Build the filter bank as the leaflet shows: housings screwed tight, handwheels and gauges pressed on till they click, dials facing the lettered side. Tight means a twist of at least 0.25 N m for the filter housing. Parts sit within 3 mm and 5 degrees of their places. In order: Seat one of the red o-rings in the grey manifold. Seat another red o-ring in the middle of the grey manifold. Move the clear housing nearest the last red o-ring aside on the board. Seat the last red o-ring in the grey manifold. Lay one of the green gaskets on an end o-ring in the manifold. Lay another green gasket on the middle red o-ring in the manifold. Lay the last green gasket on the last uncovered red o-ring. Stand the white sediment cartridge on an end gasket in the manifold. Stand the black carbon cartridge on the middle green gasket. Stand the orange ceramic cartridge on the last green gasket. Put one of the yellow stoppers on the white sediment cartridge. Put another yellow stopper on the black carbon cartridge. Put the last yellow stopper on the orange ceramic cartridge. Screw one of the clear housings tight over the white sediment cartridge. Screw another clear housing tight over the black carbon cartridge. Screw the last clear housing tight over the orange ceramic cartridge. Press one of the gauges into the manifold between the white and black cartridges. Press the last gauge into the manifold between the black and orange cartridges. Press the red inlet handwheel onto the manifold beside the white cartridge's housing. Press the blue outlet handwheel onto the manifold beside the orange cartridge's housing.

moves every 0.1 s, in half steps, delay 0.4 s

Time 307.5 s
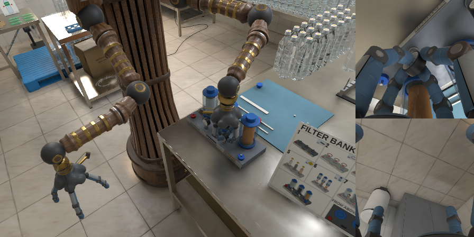C543 R380732386500600500526500404195t500390679i609500679m500609679r391500679e449658464 L544708437500600501442499582035t500526678i516499676m499471678r484500675e591610525

L498492501
L498492501
hold
hold
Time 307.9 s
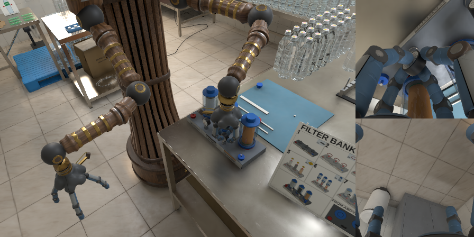C543 R380732386500600500526500404195t500390679i609500679m500609679r391500679e449658464 L544708436500600501442499582035t500526678i516500675m500471678r485500675e591610525

hold
L499498503
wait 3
L498494501t500487494i488500493m500519491r512500493
L498492501t500498499i498500499m500504499r502500499
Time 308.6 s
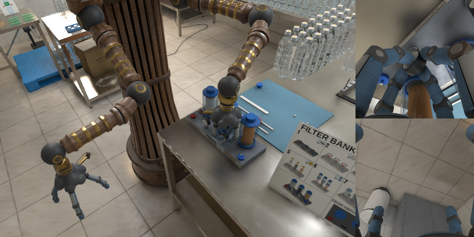C543 R380732386500600500526500404195t500390679i609500679m500609679r391500679e449658464 L544707436500600501442499582035t500526678i516500675m500471679r484500675e591610526

Lt500501500i501500500m500499500r499500500
L499490503t500501500i501500500m500499500
L498474504t500501499i502500499m500498499r499500499
L499456503t500502499i502500499m500498499r498500499
L499440503t500507500i512500501m500493500r487500501e501472497
Re496500498 L499428503i514500502m500494500r484500502e502462499
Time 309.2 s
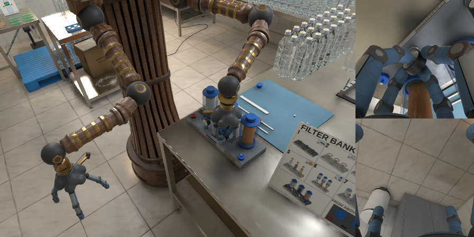C543 R380732386500600500526500404195t500390679i609500679m500609679r391500679e449658464 L544707436500600501442499582039t500528679i518500676m499470679r483500676e591609526

L503412505i513500503m500497500r486500503e502456503
Re494494499 L510398508e505448508
L519398519i504500501e510450515
L530400526i502500501r498500501e515454528
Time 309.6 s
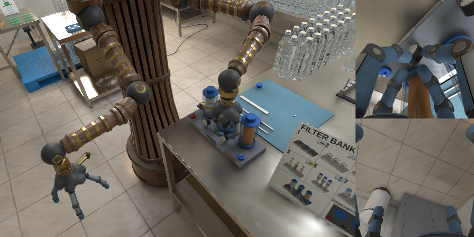C543 R380732386500600500526500404195t500390679i609500679m500609679r391500679e449659464 L544698436500600501442499582044t500531678i522500675m499467678r479500675e592605526

L552414538504500502500e524458542
L569444553506500506500e531474556
L582476562506500506500
L588506567509500506500
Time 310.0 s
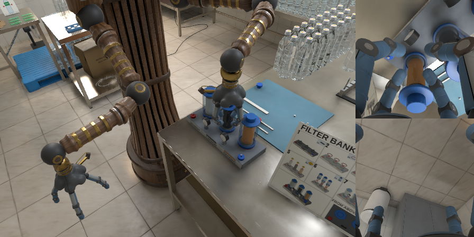C543 R380733386500600500526500404195t500390679i609500679m500609679r391500679e449658465 L546678439500600501442499582052t500535679i534500678m499464678r466500678e594593530

L587526566509500506500e529522557
L582544562508500505500e526524552
L574554557508500502500e521536544
L568562554507500503500
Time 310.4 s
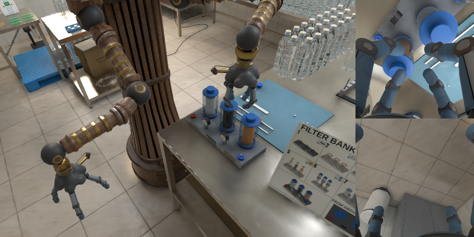C543 R380732386500600500526500404195t500390679i609500679m500609679r391500679e449659465 L560665449497600503443496582052t500535679i535500679m499464678r465500679e602586543

L559574548507500503500e512546530
L551576539e509540522
L539584532
L528588525e502548511
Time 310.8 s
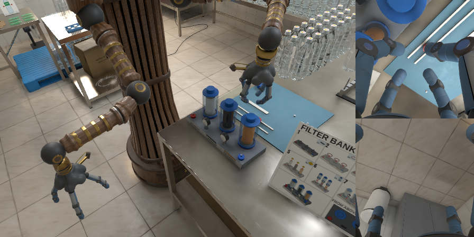C543 R380732386500600500526500404195t500390679i609500679m500609679r391500679e449658464 L579673462493599509443489581052t500535679i535500679m499464678r465500679e608592558

L518590517500500500500e497550499
L512588511e495552496
L504574507e494544490
L498552504e492532488
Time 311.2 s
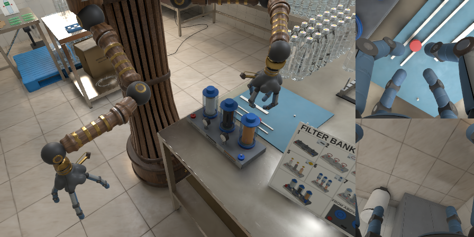C543 R381732386500600500526500404195t500390679i609500679m500609679r391500679e449658465 L590691472491599512443485581052t500535679i535500679m499464678r465500679e611602565

L497524502
L497506502
hold
hold
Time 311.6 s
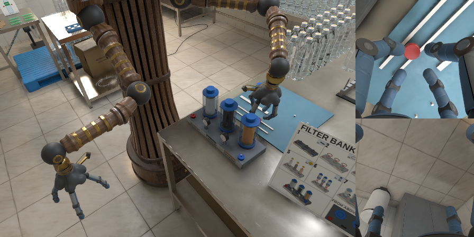C543 R380732386500600500526500404195t500390679i609500679m500609679r391500679e449658465 L594711474491599512444484581052t500535679i535500679m499464678r465500679e610612566

hold
hold
hold
L497496499
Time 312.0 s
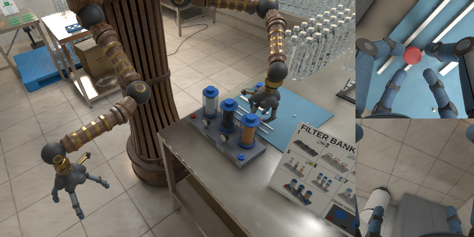C543 R380732386500600500526500404195t500390679i609500679m500609679r391500679e449658465 L593714474491599512443485581052t500535679i535500679m499464678r465500679e610614566

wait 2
L497498502
hold
L497502502t500499500i498500500m501501500r501500500
L497506502t500494498i491500497m501507497r508500497
L497512502501498497500t500499499i498500499m500501499r502500499
L498520501t500495498i492500497m500507497r508500497
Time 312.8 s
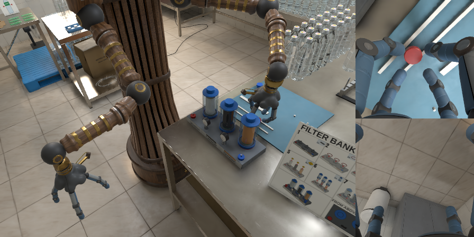C543 R380732386500600500526500404195t500390679i609500679m500609679r391500679e449658465 L593714474491599512443485581052t500535679i535500679m499464678r465500679e610614566

L496524500500500500500t500502501i504500501m500498502r497500502
L496524500
L498516501i505500502
L498506501
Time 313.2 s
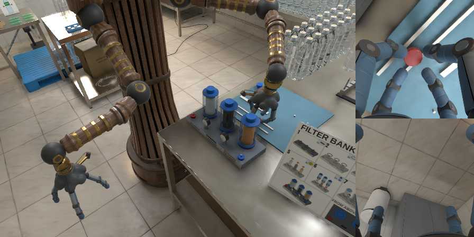C543 R380732386500600500526500404195t500390679i609500679m500609679r391500679e449658465 L593716474492599512443485581045t500532678i531500677m500468677r469500677e610615565

hold
hold
hold
Lt500495500i495500500m500505500r506500500
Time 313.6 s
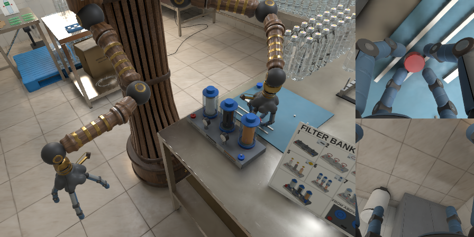C543 R380732386500600500526500404195t500390679i609500679m500609679r391500679e449658465 L593721474492599512443485581048t500533678i533500678m500467679r467500679e609618565

Lt500490500i489500500m500511500r511500500
Lt500498500i496500499m500504499r504500499
Lt500493497i488500495m500511495r512500495
Lt500497500i496500500m500501500r504500500
Lt500500501i502500501m500497501r498500501
Lt500497498i494500497m500506497r506500496
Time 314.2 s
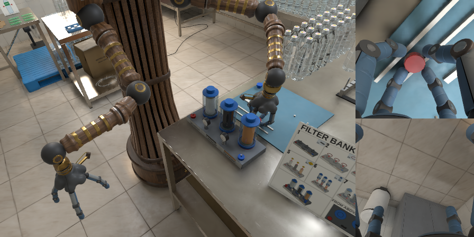C543 R380732386500600500526500404195t500390679i609500679m500609679r391500679e449658465 L593721474492599512443485581039t500529679i530500679m500470679r471500679e609618565

Lt500491494i485500491m500515492r516500490
Lt500487492i478500487m500521488r522500487
Li480500489m500519490r520500489
L498484501t500489494
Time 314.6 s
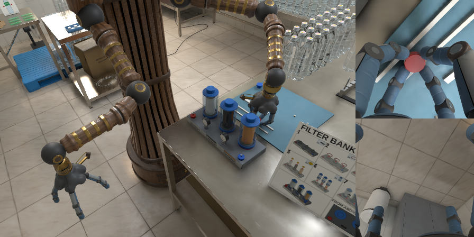C543 R380732386500600500526500404195t500390679i609500679m500609679r391500679e449658465 L593721474492599512443485581034t500526679i526500679m500473679r474500679e609618565

L498462501e502478496
L497436502e506464501
L492412503e507454503
L488398503e506450501
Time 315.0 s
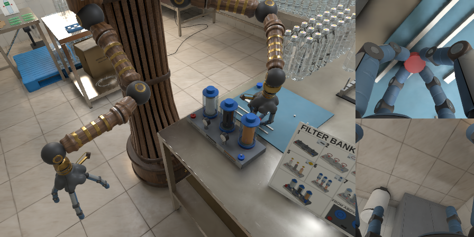C543 R380732386500600500526500404195t500390679i609500679m500609679r391500679e449658465 L593721474492599512443485581029t500524677i524500677m500476677r476500677e609618565

L481392503e503448498
Re498498497 L472394504e502444499
Re499500498 L463396505e500444496
L450400508501502502500e497450492
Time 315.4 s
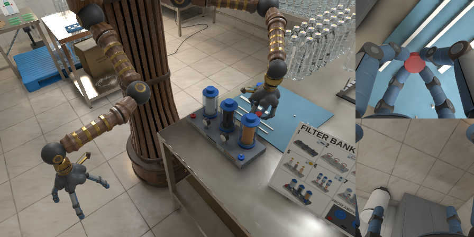C543 R381732386500600500526500404195t500390679i609500679m500609679r391500679e449658465 L593709474492599512443486581029t500524677i524500677m500476677r476500677e611611567

L437404509501508502500e495454489
L422414512501530502500e492454479
L404422513503560501500
L388436514503574501500
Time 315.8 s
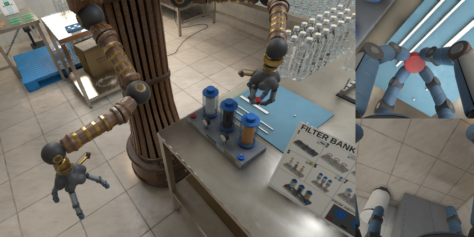C543 R380732386500600500526500404195t500390679i609500679m500609679r391500679e449658465 L587685475492599511443486581029t500524677i524500677m500476677r476500677e612598569

L378450516501574502500e480480442
L371468518501570502500e476482437
L368482520501568502500
L370500519503572501500
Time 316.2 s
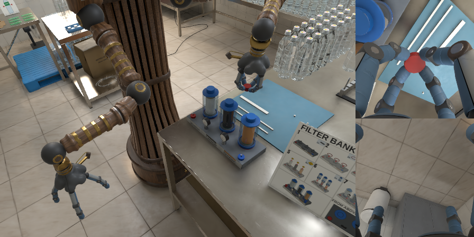C543 R380732386500600500526500404195t500390679i609500679m500609679r391500679e449658465 L571666477495599513464486592029t500524677i524500677m500476677r476500677e610587566

L376520517503582501500i480501489m500518491e463518412
L389540516501572502500e463526419
L410558515498544501500e467536433
L430570513498518501500e469546444
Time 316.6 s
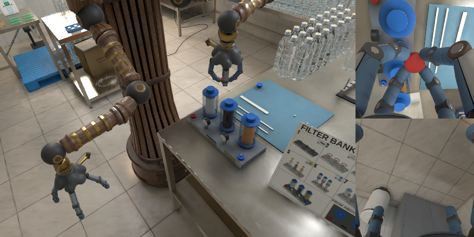C543 R380732386500600500526500404195t500390679i609500679m500609679r391500679e449658465 L544659481503599514517486598029t500524677i524500677m500476677r476500677e606582554

L448580512501506502500e478552457
L460586509e481560467
L471590507e486560474
L480592506e487562482
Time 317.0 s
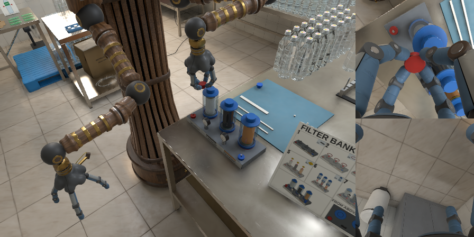C543 R380732386500600500526500404195t500390679i609500679m500609679r391500679e449658465 L519669484510599511563485576029t500524677i524500677m500476677r476500677e596589533

L488590503e492560491
L493580504e491550494
L498562504e493538497
L499538503
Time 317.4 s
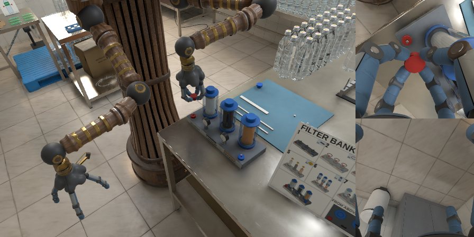C543 R380732386500600500526500404195t500390679i609500679m500609679r391500679e449658465 L511687485510599512564484575029t500525677i524500677m500476677r476500677e593599528

L499516503
hold
hold
Lt500489495m500517491r520501490
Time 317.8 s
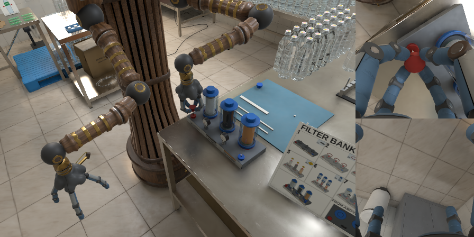C543 R380732386500600500526500404195t500390679i609500679m500609679r391500679e449657465 L509704485510599512564485575029t500525677i524500677m500476677r476500677e591609526

hold
hold
hold
hold
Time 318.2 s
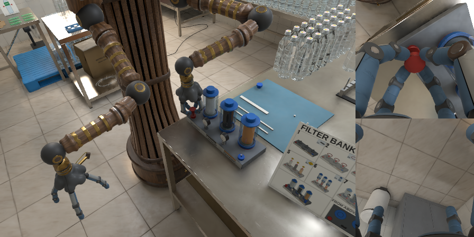C543 R380732386500600500526500404195t500390679i609500679m500609679r391500679e449657465 L509707485510599511564485576029t500525677i524500677m500476677r476500677e591611526

L500502504
L502504503498500501500
L502506503
L499508503
L498508501
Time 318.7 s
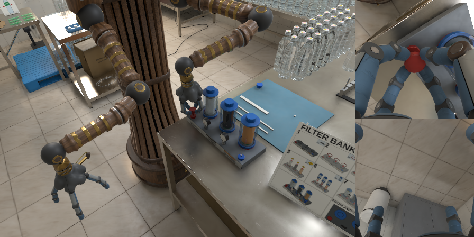C543 R380732386500600500526500404195t500390679i609500679m500609679r391500679e449657465 L509707485510599511564485576029t500525677i524500677m500476677r476500677e591611526

L498508501
L499508503
L499508503
L499508503
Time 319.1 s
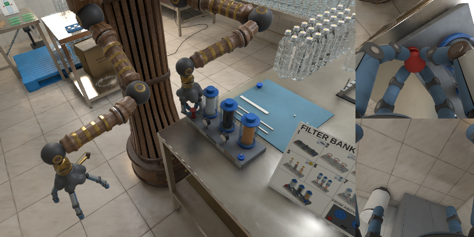C543 R380732386500600500526500404195t500390679i609500679m500609679r391500679e449657465 L510708485509599511564486576029t500525677i524500677m500476677r476500677e591612527

L499508503
L501506502
hold
hold
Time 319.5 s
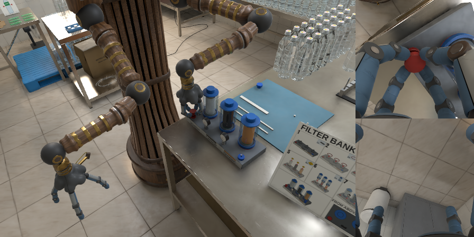C543 R380732386500600500526500404195t500390679i609500679m500609679r391500679e449657465 L510710485509599511564486576029t500525677i524500677m500476677r476500677e591613527

L501506502i479500488m499516492r520501488
L499508503
L500512504
L502514503
hold
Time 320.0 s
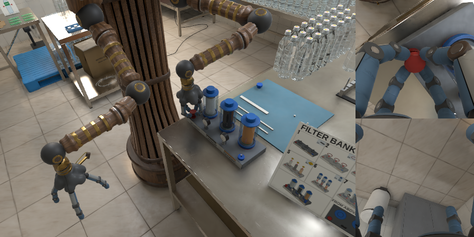C543 R380732386500600500526500404195t500390679i609500679m500609679r391500679e449657465 L510711485509599511564486576029t500525677i524500677m500476677r476500677e591614527

Lt500488494i481500491m500518491r519499490
L502506503
L502498503
L500494504
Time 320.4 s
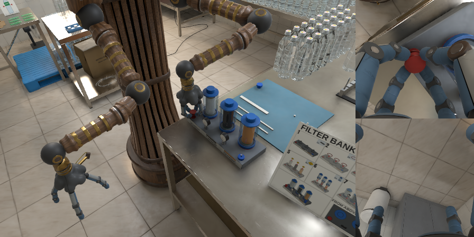C543 R380732386500600500526500404195t500390679i609500679m500609679r391500679e449657465 L509712485509599510564486576029t500525677i524500676m500476676r476501677e591614527

L500492504
hold
Li481500489m500519489r520501489
hold
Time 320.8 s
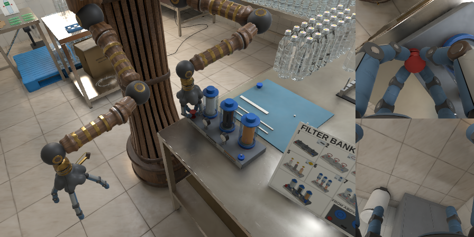C543 R380732386500600500526500404195t500390679i609500679m500609679r391500679e449658465 L510711485509599511564486576029t500525677i524500677m500476677r476500677e591614527

hold
L499498503500500500500
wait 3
L499498503
hold
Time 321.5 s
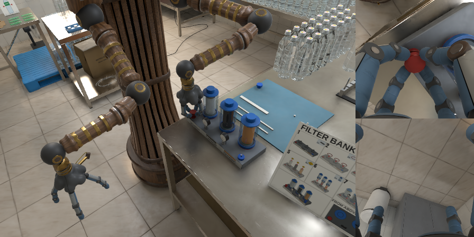C543 R380732386500600500526500404195t500390679i609500679m500609679r391500679e449657465 L510711485509599511564486576029t500525677i524500677m500476677r476500677e591614527

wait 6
L499496503t500491495i484501492m500515492r516500491
L501492502499498498500t500497498i494500497m500506497r506500497
Lt500501500i501500500m500499500r499500500
L499490503t500501500m500499500
L499474503t500502500i501500500m500499500r498500500
L499456503t500502500i502500500m500499500r498500500
L499434503t500504500i504500500m500497500r496500500
L502416503t500504501i505500501m500495501r495500501e506450501
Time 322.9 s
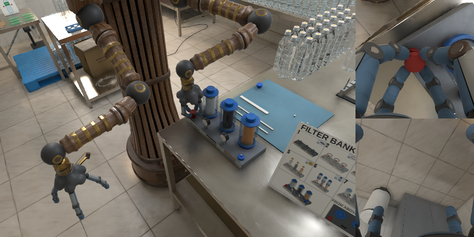C543 R380732386500600500526500404195t500390679i609500679m500609679r391500679e449657465 L510711485509599510563486576032t500526677i525500678m500475677r475500678e591614527

L508402505t500504501i505500501m500495501r495500501e509436506
L513396509t500503501i504500501m500496501r496500501
L521396515m500497501
L530400521t500502500
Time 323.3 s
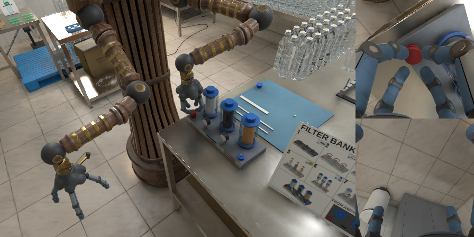C543 R380732386500600500526500404195t500390679i609500679m500609679r391500679e449657465 L510702485509599510563486576036t500528677i528500678m500473677r472500678e592610527

L543408530t500501500i501500500r499500500e528444551
L557418537m500499500e533446567
L572432547e542462589
L585450552500498500500e547478608
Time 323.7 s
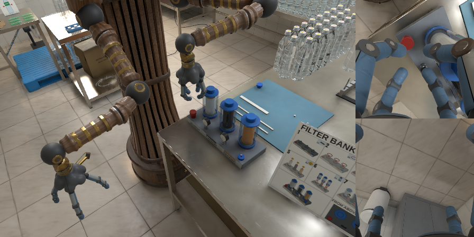C543 R380732386500600500526500404195t500390679i609500679m500609679r391500679e449657465 L513679487509599510563487576045t500533679i533500679m500468679r468500679e596596531

L598474561497496499500e548492628
L607492567497494499500e542504641
L608510569499494498500e533514642
L606522566498494497500e522518640
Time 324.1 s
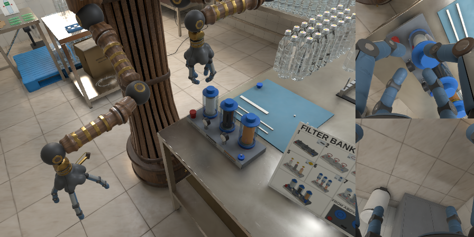C543 R380732386500600500526500404195t500390679i609500679m500609679r391500679e449657465 L525661494509599509563487576048t500534678i533500679m500467679r467500679e603584547

L603532565498494497500e512522639
L600538564498496497500e503526635
L600540564498496497500e493532627
L600542564499496498500e486532623
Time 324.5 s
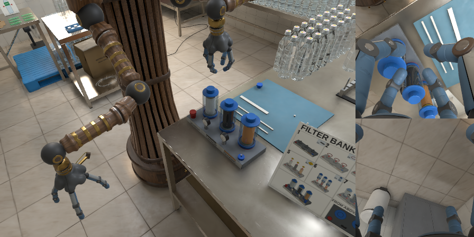C543 R380732386500600500526500404195t500390679i609500679m500609679r391500679e449657465 L547659508509599507561489579048t500534678i533500679m500466679r467500679e613584579

L599546563497496499500e476526612
L596548562496494498500e472526605
L592552560495494496500e469532593
L588558556495494496500e471532578
